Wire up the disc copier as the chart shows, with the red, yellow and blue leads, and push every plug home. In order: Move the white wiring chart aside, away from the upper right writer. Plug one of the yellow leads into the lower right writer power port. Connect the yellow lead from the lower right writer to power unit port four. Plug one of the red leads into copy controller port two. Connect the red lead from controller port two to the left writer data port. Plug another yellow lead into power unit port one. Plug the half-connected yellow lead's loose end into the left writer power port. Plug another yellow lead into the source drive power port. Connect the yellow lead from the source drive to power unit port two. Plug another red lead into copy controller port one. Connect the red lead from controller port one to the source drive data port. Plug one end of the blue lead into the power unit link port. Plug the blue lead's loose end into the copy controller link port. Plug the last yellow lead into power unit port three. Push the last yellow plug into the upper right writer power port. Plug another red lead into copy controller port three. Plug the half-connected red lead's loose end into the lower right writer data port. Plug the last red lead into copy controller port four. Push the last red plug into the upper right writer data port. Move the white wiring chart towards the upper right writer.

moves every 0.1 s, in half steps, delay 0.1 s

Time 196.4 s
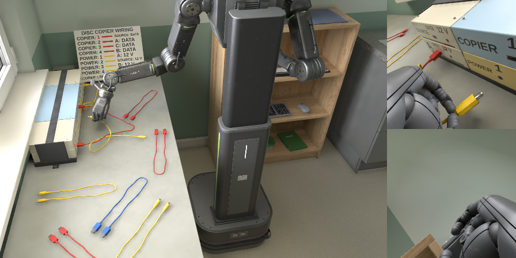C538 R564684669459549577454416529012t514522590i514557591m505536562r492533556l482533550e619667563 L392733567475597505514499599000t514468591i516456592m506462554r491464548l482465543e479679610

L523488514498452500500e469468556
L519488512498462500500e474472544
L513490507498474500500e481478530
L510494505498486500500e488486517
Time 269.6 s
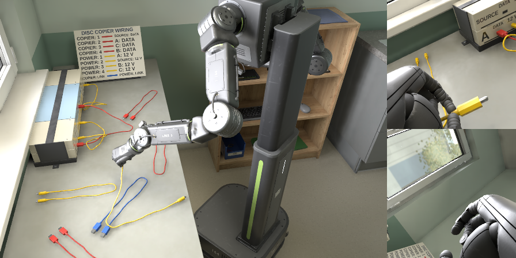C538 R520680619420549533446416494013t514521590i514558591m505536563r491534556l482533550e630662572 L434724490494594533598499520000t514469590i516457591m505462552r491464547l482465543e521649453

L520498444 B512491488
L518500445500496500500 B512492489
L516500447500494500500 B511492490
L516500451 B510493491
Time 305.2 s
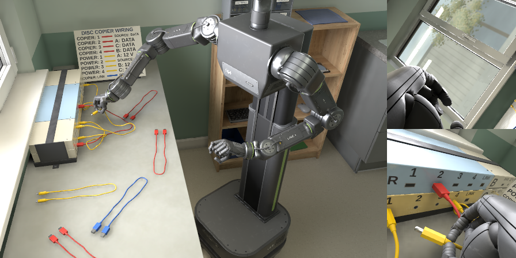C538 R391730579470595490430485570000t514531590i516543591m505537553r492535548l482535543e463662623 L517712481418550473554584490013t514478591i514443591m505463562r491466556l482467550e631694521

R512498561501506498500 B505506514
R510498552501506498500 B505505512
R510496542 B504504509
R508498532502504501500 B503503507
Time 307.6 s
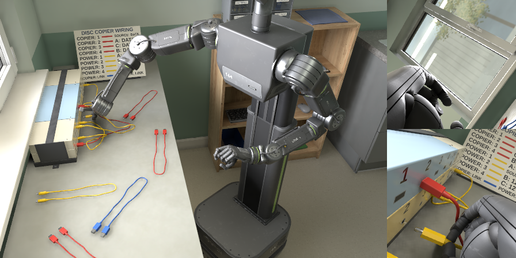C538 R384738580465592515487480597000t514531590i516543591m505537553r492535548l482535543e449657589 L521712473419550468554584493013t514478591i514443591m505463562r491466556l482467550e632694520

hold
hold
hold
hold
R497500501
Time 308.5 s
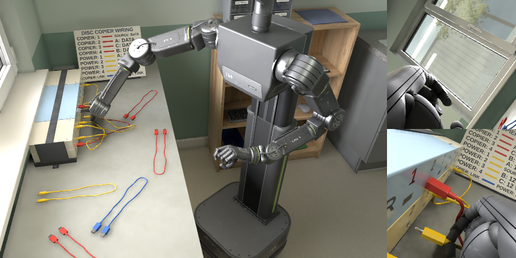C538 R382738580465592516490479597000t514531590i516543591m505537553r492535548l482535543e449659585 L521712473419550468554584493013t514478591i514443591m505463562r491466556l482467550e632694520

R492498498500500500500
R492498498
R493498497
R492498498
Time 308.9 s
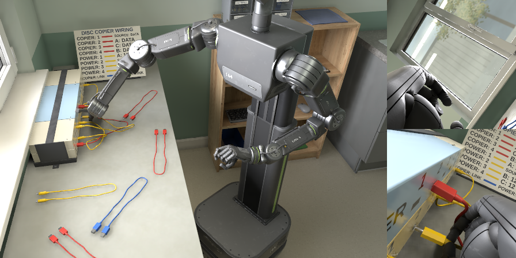C538 R380739580465592516490479597000t514531590i516543591m505537553r492535548l482535543e449660584 L521712473419550468554584493013t514478591i514443591m505463562r491466556l482467550e632694520

R495498497500500500500
hold
R497496496
hold
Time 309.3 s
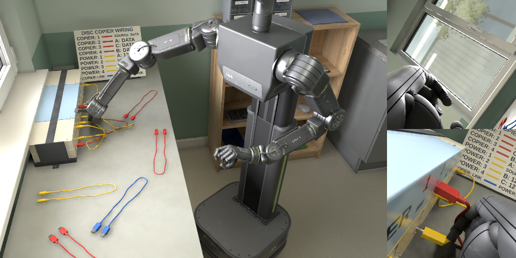C538 R380739580465592516490479597000t514531590i516543591m505537553r492535548l482535543e449660582 L522712473419550468554584493013t514478591i514443591m505463562r491466556l482467550e632694520

hold
hold
R498494495
R497490492
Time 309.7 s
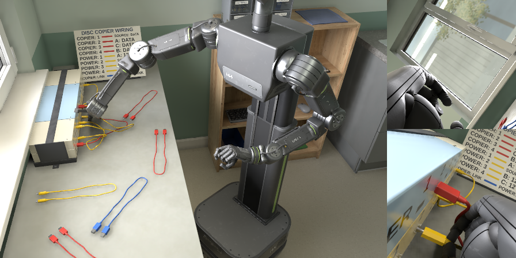C538 R380739580465592516490479597000t514531590i516543591m505537553r492535548l482535543e449660582 L522712473419550468554584493013t514478591i514443591m505463562r491466556l482467550e632694520

R496488489
R495490491
R493494492
R489496495
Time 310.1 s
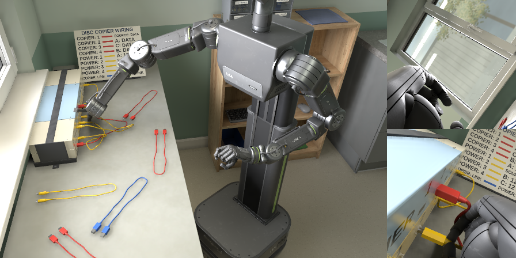C538 R380737579465592516490479597000t514531590i516543591m506537553r492535548l482535543e449660582 L522712474419549468554584493013t514478591i514443591m505463562r491466556l482467550e632694520

R489498495
R486496496
R485498495
R483498494
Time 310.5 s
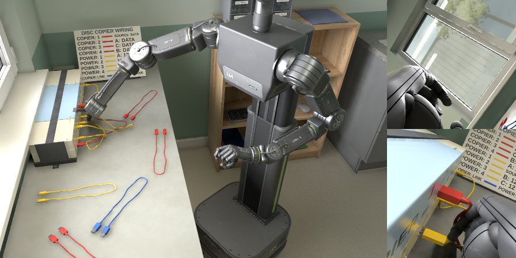C538 R379737578465592516491479597000t513531590i516544592m506537553r492535548l482535543e449660581 L522712474419549468554584493013t514478591i514443591m505463562r491466556l482467550e632694520

R481498493
hold
R487498494
hold
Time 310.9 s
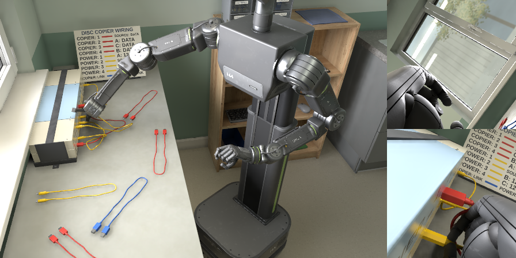C538 R378737578464592516491479597000t513531590i516544592m506537553r492535548l482535543e449661579 L522712474419549468554584493013t514478591i514443591m505463562r491466556l482467550e632694520

hold
R496498498501500498500t504515491i503486489r500501500
R503498499t502505497i501496496m500500504r500500501l501499503
R504498500501500498500t502495500i499509499m500500508r500499504l500499503
R504498500t501490502i498513500r500499507l500499505
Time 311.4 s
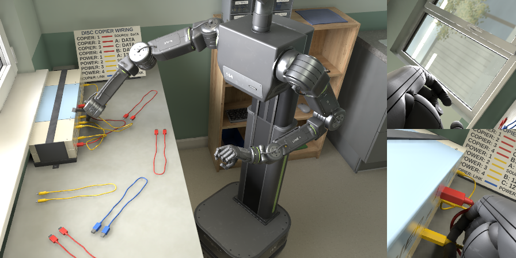C538 R378737578464592516491479597000t513531590i516545591m506537555r492535548l482534545e449661580 L522712473419550468554584493013t514478591i514443591m505463562r491466556l482467550e632694520

R504496500t500489502i498513500r500499506l500499504
R504492500t500493500i499510500m500500502l501499503
R512484499t500498499i499506500m500500502l500500501
R521478499r500500501l500500501e493470523
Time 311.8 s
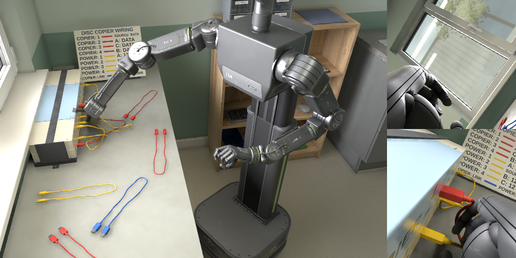C538 R379737578464592516491479597014t514522591i514559591m506537561r492534555l482533549e449660581 L521712473419550468554584493013t514478591i514443591m505463562r491466556l482467550e632694520

R536474499e489452528
R548474505500498500500i500499501e486438529
R546472510499490497500i500497500e493436543
R535468514497480496500i500496500
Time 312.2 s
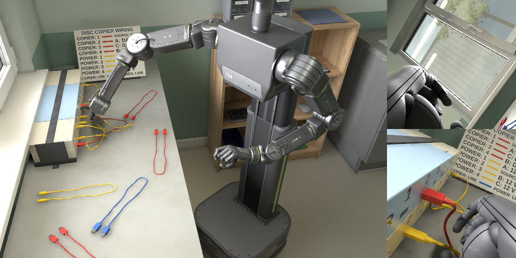C538 R385733578463592516490479597015t514521590i514561592m506537562r492534556l482533550e447653586 L521712473419550468554584493013t514478591i514443591m505463562r491466556l482467550e632694520

R531468519496472494500
R536472523494466495500
R542478524494464495500
R544482523492462494500
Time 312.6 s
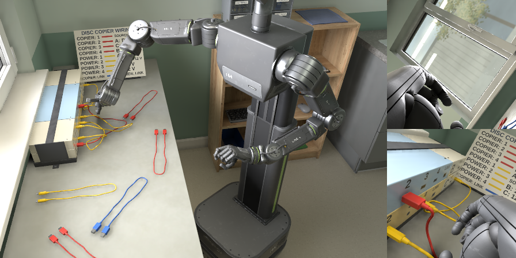C538 R390728582464593506472483594014t514521590i514557591m506537562r492534556l482533550e448644598 L521712473419550468554584493013t514478591i514443591m505463562r491466556l482467550e632694520

R544482523494462495500
R544484525494462495500e548494591
R544486525494462495500e555500590
R543488527493464497500
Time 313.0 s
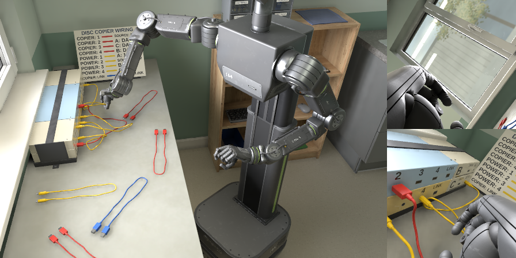C538 R398725586467594494449488585014t514521590i514557591m506537562r492534556l482533550e455640615 L521712473419550468554584493013t514478591i514443591m505463562r491466556l482467550e632694520

R536490521493468497500
R528492515495476497500
R516494508
hold
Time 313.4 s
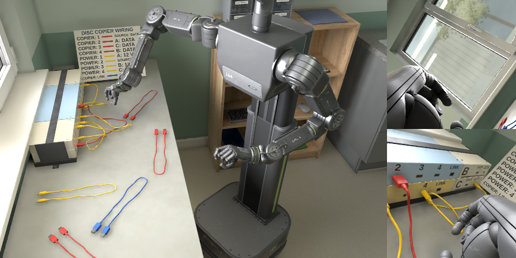C538 R404724589471595485434492575014t514521590i514557591m506537562r492534556l482533550e464640628 L522712474419549468554584493013t514478591i514443591m505463562r491466556l482467550e632694520

R503500499500498500500
hold
hold
hold
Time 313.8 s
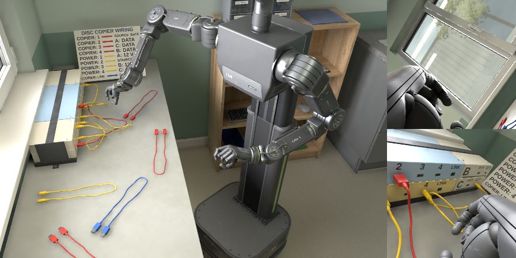C538 R405724589472595485433492574014t514521590i514557591m506537562r492534556l482533550e466640629 L521712473419550468554584493013t514478591i514443591m505463562r491466556l482467550e632694520

R503498495500498500500
R502500477500488500500
R504504449501476498500
R509510420502462496500
R517516389502446496500e476516467
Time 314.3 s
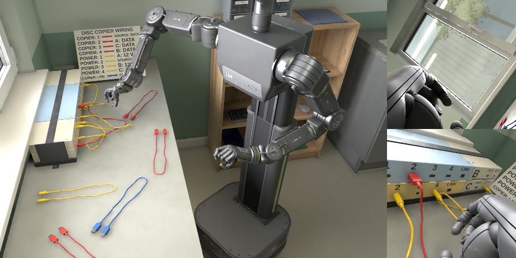C538 R405724583474595482426492567014t514521590i514557591m506537562r492534556l482533550e465640628 L521712474419550468554584493013t514478591i514443591m505463562r491466556l482467550e632694520

R533522359500432496500e472524460
R555528331495420496500e472534456
R584534310492410494500e473546450
R619536293487400494500e479564446
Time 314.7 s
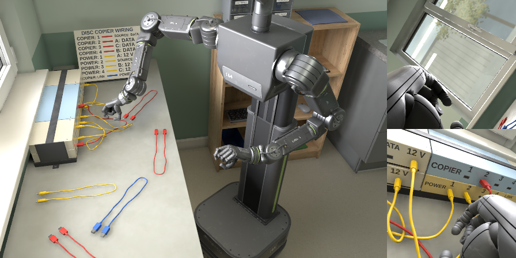C538 R412729556487595473404495529014t514521590i514557591m506537562r492534556l482533550e459644621 L521712473419550468554584493013t514478591i514443591m505463562r491466556l482467550e632694520

R654532285481394498500e489584444
R686520287473392501500e501598445
R712502297463392503500e517612449
R728480315453398507500e536622455
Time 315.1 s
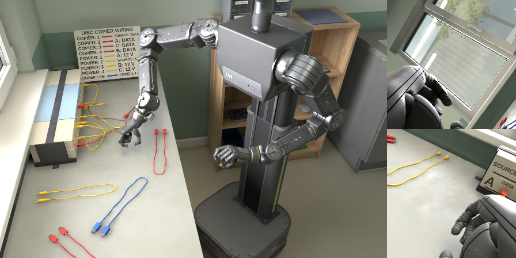C538 R441735517510592462407496465014t514521590i514557591m506537562r492534556l482533550e456658610 L521712473419550468554584493013t514478591i514443591m505463562r491466556l482467550e632694520

R729454342441408512500e561630464
R712428372434422518500e586632476
R682408404429440524500e612628491
R643398435427460530500e635620504
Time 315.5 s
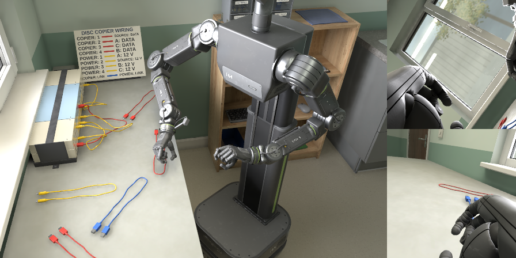C538 R482726488530577444440469426014t514521590i514557591m506537562r492534556l482533550e465680602 L521712473419550468554584493013t514478591i514443591m505463562r491466556l482467550e632694520

R598400464429480538500e654606515
R557412491436498543500e669586522
R521430516448514546500e679564528
R496454538461524550500e684542531
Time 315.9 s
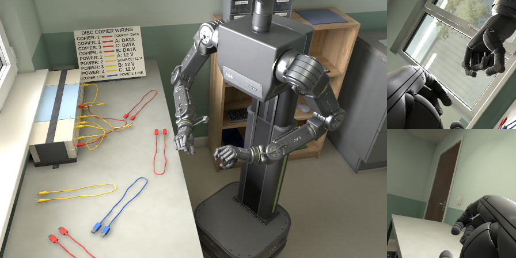C538 R498707482522555419462429441014t514521590i514557591m506537562r492534556l482533550e490699604 L522712473419550468554584493013t514478591i514443591m505463562r491466556l482467550e632694520

R480478557476532551500e682520532
R471500572489538552500e673500530
R469516580500538551500e660484526
R472526584509536546500e643474520
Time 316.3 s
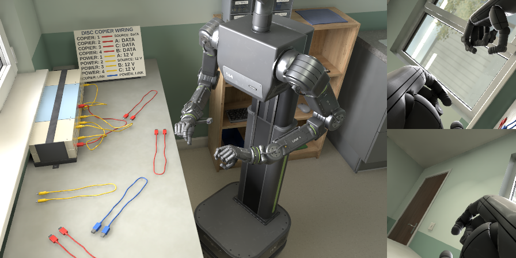C538 R494703492490545411479412458014t514521590i514557591m506537562r492534556l482533550e520704610 L522712473419549468554584493013t514478591i514443591m505463562r491466556l482467550e632694520

R477532582516530541500e623466516
R483534578519524535500e602464513
R488532567520520529500e582466509
R492526554518516522500e562472505
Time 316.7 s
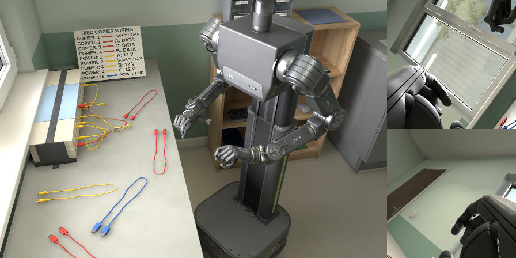C538 R489708507463547420493413452014t514521590i514557591m506537562r492534556l482533550e543698614 L522712473419549468554584493013t514478591i514443591m505463562r491466556l482467550e632694520

R496518538513510515500
R497510521507506508500
R498504508503502504500
hold
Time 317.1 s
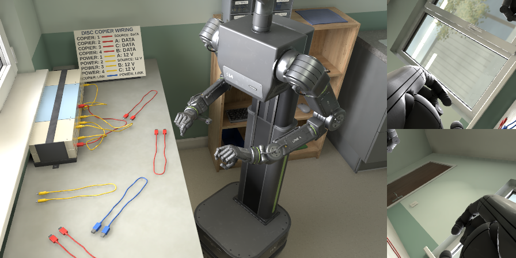C538 R488712513454549426498416446014t514521590i514557591m506537562r492534556l482533550e552694615 L522712473419549468554584493013t514478591i514443591m505463562r491466556l482467550e632694520

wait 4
R497502501
hold
hold
hold
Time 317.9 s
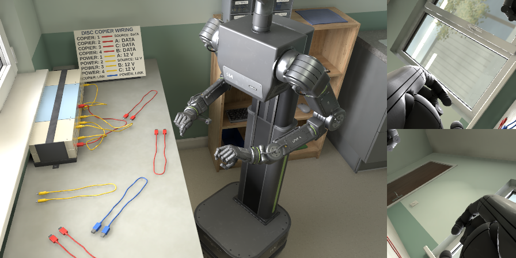C538 R488712514454549426498416446014t514521590i514557591m506537562r492534556l482533550e552694615 L522712473419549468554584493013t514478591i514443591m505463562r491466556l482467550e632694520

R498500499
R484502506501506498500
R448510522503518493500
R398520549505538485500e480508500
R346530585507558475500e469514501
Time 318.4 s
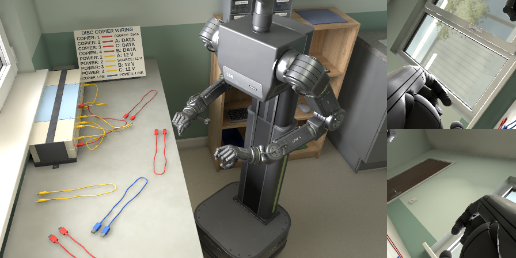C538 R484713515452550428494416445014t514521590i514557591m506537562r492534556l482533550e552695615 L522712473419549468554584493013t514478591i514443591m505463562r491466556l482467550e632694520

R306538626510578465500
R287540668509594453500e453520496
R292540705502604444500e450520494
R320538725495606436500e447520491
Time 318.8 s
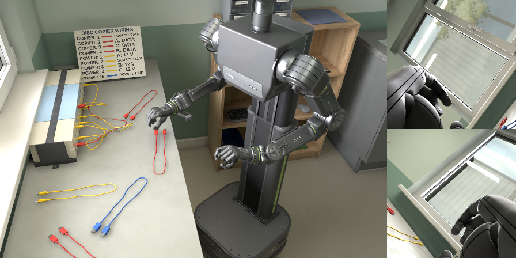C538 R451719537438565455455424453014t514521590i514557591m506537562r492534556l482533550e544697616 L522712473419549468554584493013t514478591i514443591m505463562r491466556l482467550e632694520

R358532727487602430500e447520486
R404524709477592427500e448520484
R446514676469578428500e450518483
R479504636464562435500e454516485
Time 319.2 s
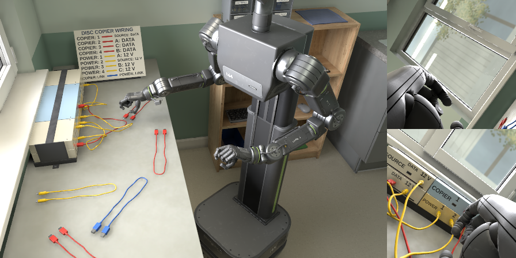C538 R424726578454587483412453500013t514521590i514557591m506537562r492534556l482533550e533700616 L522712474419549468554584493013t514478591i514443591m505463562r491466556l482467550e632694520

R500494595466544445500e459512488
R509490562469530457500e467508491
R512490536479518470500e477504493
R508492517488510483500
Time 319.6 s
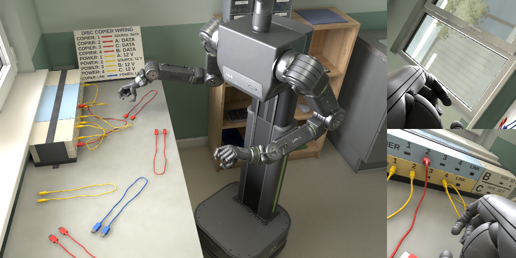C538 R422727598481594473407491535013t514521590i514557591m506537562r492534556l482533550e526702614 L522712474419550468554584493013t514478591i514443591m505463562r491466556l482467550e632694520

R504496506
hold
hold
hold
R497530488i500499500
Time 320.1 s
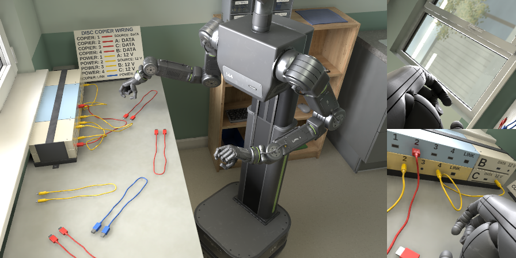C538 R423726600486594469408500539013t514521590i514557591m506537562r492534556l482533550e524702613 L522712473419550468554584493013t514478591i514443591m505463562r491466556l482467550e632694520

R492560479t500503499i501496499m500500499r500500499l501500499
R490582473500498500500t500500499i500499500m499500500r500500499l501500500
R492582474t500500501i500501500r499500500
R495564482t500499501r500500501
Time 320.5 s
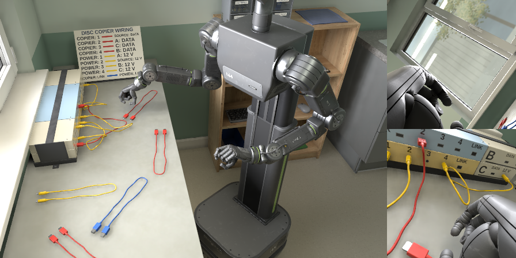C538 R422735597487594468408500539011t514523590i515555591m505537562r492534555l482533550e524704610 L522712474419550468554584493013t514478591i514443591m505463562r491466556l482467550e632694520

R500544491
R501526498
R503516499t500503500i500497500m501500500
R500510500t500505500i500495500
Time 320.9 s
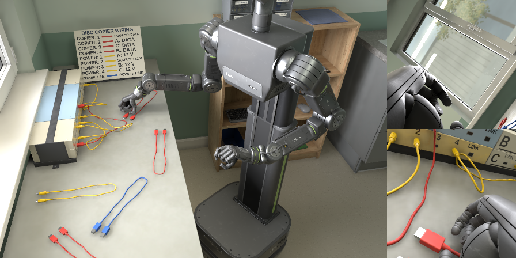C538 R421745595487594468408500539013t514522591i514557591m505537562r492534556l483533550e524705607 L522712473419550468554584493013t514478591i514443591m505463562r491466556l482467550e632694520

R500506500
Ri500495500
Ri500495500
Rt500501500i500495500
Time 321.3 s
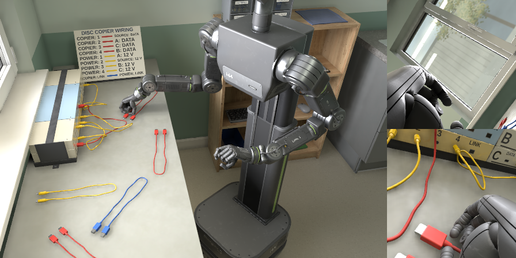C538 R421746595487594468408500539006t514527591i515552592m506537562r492534556l483533550e524705607 L522712473419550468554584493013t514478591i514443591m505463562r491466556l482467550e632694520

Rt500502500i500495500
Rt500503500i500495500
Rt500504500i500495500
Rt500504500i500496500
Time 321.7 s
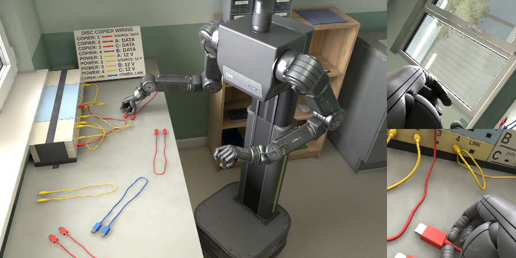C538 R421746595487594468408500539000t514529591i516546592m506537562r492534556l483533550e524705607 L522712473419550468554584493013t514478591i514443591m505463562r491466556l482467550e632694520

Rt501503498i501496498r500500499
R501500498t501508495i502492494m500500498r500500498l500500498
R501498498t500505497i501494496m500500497r500500497
R501492498
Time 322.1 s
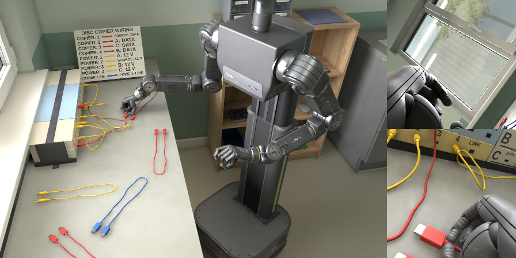C538 R421746595487594469408500539000t515530591i516544592m506537562r492534555l482533550e524705607 L522712473419549468554584493013t514478591i514443591m505463562r491466556l482467550e632694520

R501486498t501506497i501494497m500500498l500501499
R501478498t501507497m500500497r500500498l500501498
R501470498i501493496r500500498
R500464500t501508496i502492495m500500497r500500498l500500498
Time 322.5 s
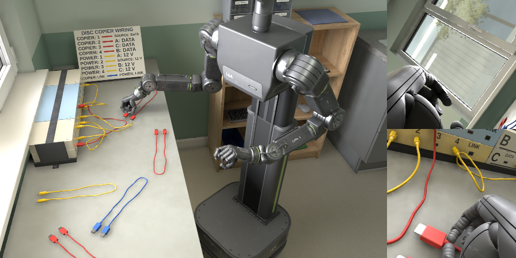C538 R421744595487594469408500539000t514530591i516544592m506537558r492534553l482533547e524705607 L522712473419550468554584493013t514478591i514443591m505463562r491466556l482467550e632694520

R500462500t501509495r500500498l500501498
R502472501m500500498r500500498
hold
Rm500500498r500501498l500501498
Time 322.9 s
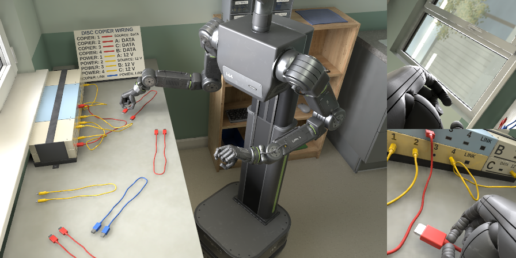C538 R421738595487594469408500539000t514530591i516543592m506537555r492534550l482534545e523705608 L522712473419549468554584493013t514478591i514443591m505463562r491466556l482467550e632694520

hold
hold
R495486496500508500500
R489472490500518500500m500501499r499501499
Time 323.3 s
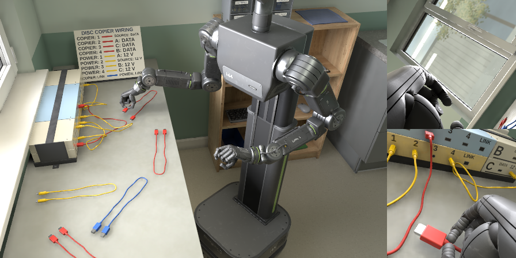C538 R421738595487594469408500539000t514530591i516544592m506537554r492535548l482535543e523705608 L522712473419550468554584493013t514478591i514443591m505463562r491466556l482467550e632694520

R477460478500530500500
R464456468500540500500e450518450
R454456461500544500500t501510495i502491494r500501499e436516444
R448460460501546498500t501512494i502489493e427512435
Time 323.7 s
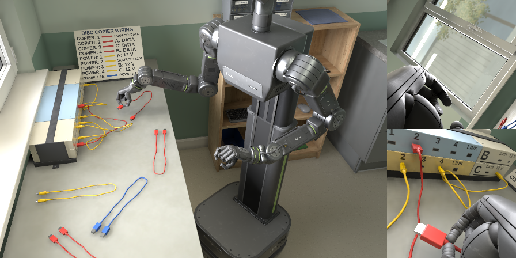C538 R416731591481594471417500556000t514530591i516543592m506538553r491535547l482535543e519707601 L522712473419549468554584493013t514478591i514443591m505463562r491466556l482467550e632694520

R445466461499546497500t502513493i503488492
R443470460500546500500t502515491i503486490e425504386
R442476459500544500500t502517490i503485489e426494355
R441480457500544500500t503518488i504484487e427480349
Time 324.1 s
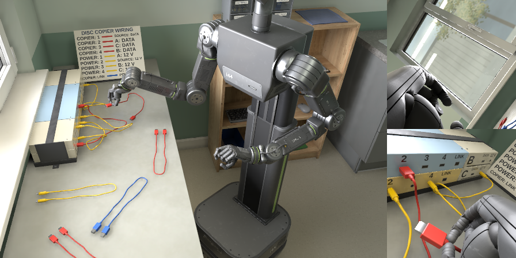C538 R406725585474594478437501578000t514531591i516543592m506538553r491536547l482535543e505709587 L521712474419550468554584493013t514478591i514443591m505463562r491466556l482467550e632694520

R441486457501544498500e426468375
R440492459501546498500e426458399
R437502464503546499500e427448411
R438512467502544501500e430440419
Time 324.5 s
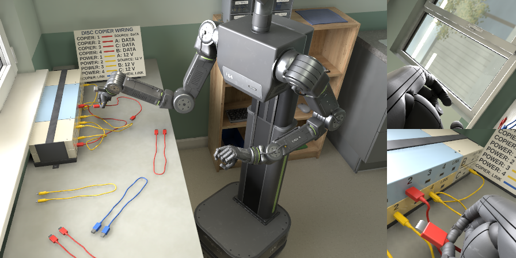C538 R394723578470594485462502592000t515531591i516543591m506538553r491536547l482535543e491704564 L521712473419550468554584493013t514478591i514443591m505463562r491466556l482467550e632694520

R450518474502536501500e442444435
R464518483500526500500e455454455
R482512492500516500500e474472475
hold
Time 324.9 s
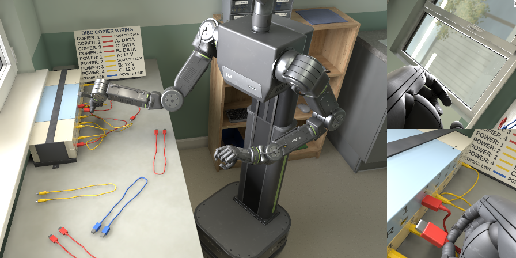C538 R385726574468594492483502598000t515531590i516543591m506538553r491536547l482535543e480694551 L521712473419550468554584493013t514478591i514443591m505463562r491466556l482467550e632694520

Rt502516490i503485489
R502500501t501511494i502489493
Rt501509496i502492495
hold
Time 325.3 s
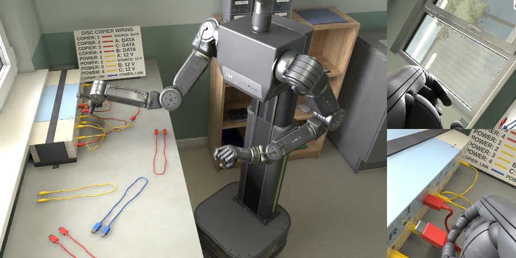C538 R385726573468594493484502599000t515531591i516543592m506538553r491536547l482535543e479693550 L521712473419550468554584493013t514478591i514443591m505463562r491466556l482467550e632694520

R498502499t501509495
R494504499501500498500
R491506500
R491504500501500498500
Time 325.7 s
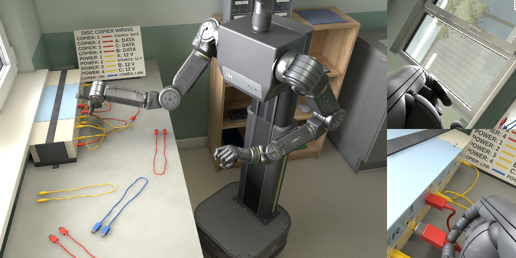C538 R384727573468595493484502599000t514531591i516543592m506538553r491536547l482535543e478692550 L521712473419550468554584493013t514478591i514443591m505463562r491466556l482467550e632694520

R491504500501500498500
R492500498
R492498498
R495498497
